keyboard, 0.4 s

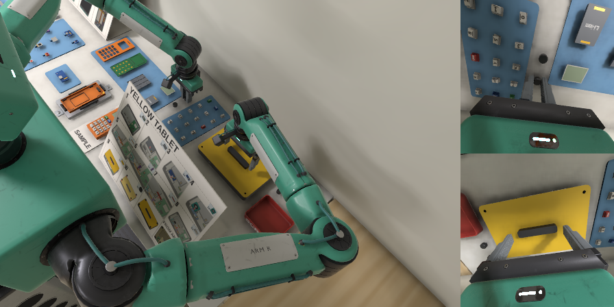R 129 888 499, 0 100 -1, -66 1 75, 108. L -48 926 734, 0 100 -1, -67 0 74, 16. Base. Camera 948, 10 87 49, 99 -11 0

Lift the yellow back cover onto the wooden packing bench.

R> f9 L> x16
